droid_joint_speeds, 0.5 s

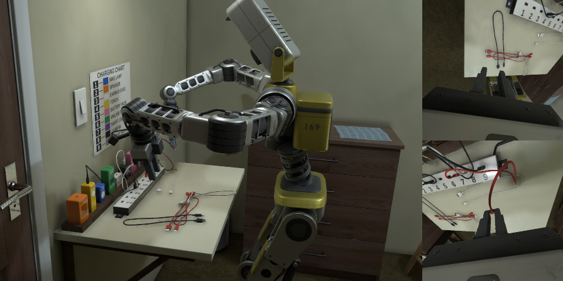R joints 102 41 -117 85 121 -71 33, 468 -188 140, -18 27 -95, -2 -96 -27, 11. L joints 109 77 -107 106 115 -86 27, 374 314 212, -11 -35 -93, 0 -94 35, 26. Torso joints 426. Base. Camera -22 1434 672, 19 -94 -29, -98 -21 3

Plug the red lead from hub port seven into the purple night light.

[0.05, -0.07, -0.05, -0.49, -0.27, 0.07, -0.30, 1.00, 0.00, 0.00, 0.00, -0.01, 0.00, -0.01, 0.00, 0.77, 0.000, 0.000, 0.000, 0.000]
